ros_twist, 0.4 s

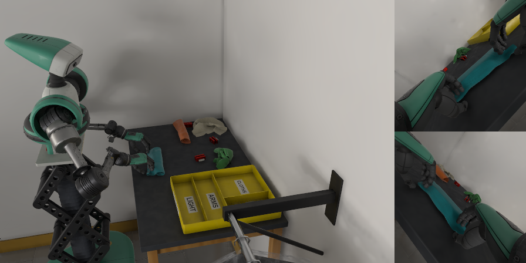R 353 -29 27, 34 15 -93, 86 35 37, 23, tips 15 28 125, 21 66 125, 4 66 125, -12 66 122, -28 68 110. L 355 152 24, 36 -8 -93, -90 23 -37, 22, tips 15 -28 124, 21 -65 125, 4 -65 125, -13 -65 122, -27 -68 109. Base. Camera 329 -1633 1069, 16 87 -47, 98 -19 -3

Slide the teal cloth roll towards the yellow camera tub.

right_twist: {linear: {x: -0.038, y: 0.000, z: 0.003}, angular: {x: 0.00, y: 0.00, z: 0.00}}
right_gripper: {position: 0.023}
right_thumb: {thumb_x: 0.000, thumb_y: 0.000, thumb_z: 0.000}
right_index: {index_x: 0.000, index_y: 0.000, index_z: 0.000}
right_middle: {middle_x: 0.000, middle_y: 0.000, middle_z: 0.000}
right_ring: {ring_x: 0.000, ring_y: 0.000, ring_z: 0.000}
right_little: {little_x: 0.000, little_y: 0.000, little_z: 0.000}
left_twist: {linear: {x: -0.038, y: 0.000, z: 0.004}, angular: {x: 0.00, y: 0.00, z: 0.00}}
left_gripper: {position: 0.023}
left_thumb: {thumb_x: 0.000, thumb_y: 0.000, thumb_z: 0.000}
left_index: {index_x: 0.000, index_y: 0.000, index_z: 0.000}
left_middle: {middle_x: 0.000, middle_y: 0.000, middle_z: 0.000}
left_ring: {ring_x: 0.000, ring_y: 0.000, ring_z: 0.000}
left_little: {little_x: 0.000, little_y: 0.000, little_z: 0.000}
cmd_vel: {linear: {x: 0.000, y: 0.000}, angular: {z: 0.000}}
